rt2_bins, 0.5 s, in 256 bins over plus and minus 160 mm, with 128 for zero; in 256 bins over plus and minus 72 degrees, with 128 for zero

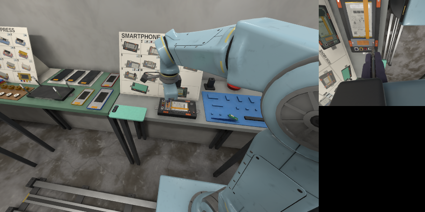R 389 212 98, 1 -1 -100, -98 -21 0, 7. Base. Head 8 46. Camera 19 196 427, 69 10 -72, 14 -99 0

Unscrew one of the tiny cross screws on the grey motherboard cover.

0 125 129 128 128 128 223 255 128 128 128 128 128
